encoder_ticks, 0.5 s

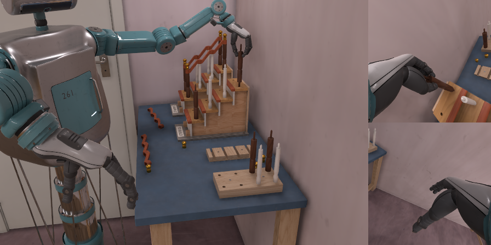R joints 63 57 -26 76 71 -82 -11, 548 -460 1257, 5 3 -100, 96 26 6, 96, tips 15 -12 123, 21 106 124, 4 106 125. L joints 73 52 -16 50 50 -87 -19, 543 592 1270, 1 0 -100, -100 -6 -1, 14, tips 15 -32 124, 23 -61 125, 6 -61 125. Torso joints 472. Base. Camera 863 -806 1597, -36 83 -42, 92 38 -4
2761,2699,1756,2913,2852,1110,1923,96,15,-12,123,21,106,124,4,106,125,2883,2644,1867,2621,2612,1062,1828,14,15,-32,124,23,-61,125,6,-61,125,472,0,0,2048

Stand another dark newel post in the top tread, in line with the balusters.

2763,2698,1755,2913,2852,1110,1923,96,15,-12,123,21,106,124,4,106,125,2822,2651,1878,2667,2617,1082,1846,0,17,-56,116,23,-51,122,5,-47,119,472,0,0,2048
